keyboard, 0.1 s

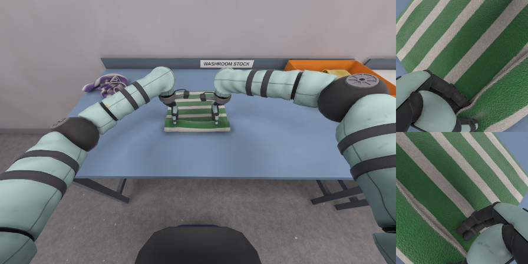R 79 445 403, 2 90 -44, -4 44 90, 45, tips 12 11 105, 18 69 106, 3 68 106. L -104 448 397, 2 84 -54, 3 -54 -84, 9, tips 13 -28 105, 18 -50 105, 3 -49 105. Base. Head 0 40. Camera 1278, 0 80 60, 100 0 0

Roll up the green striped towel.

R> r2 w1 i3 e1 z5 L> x9
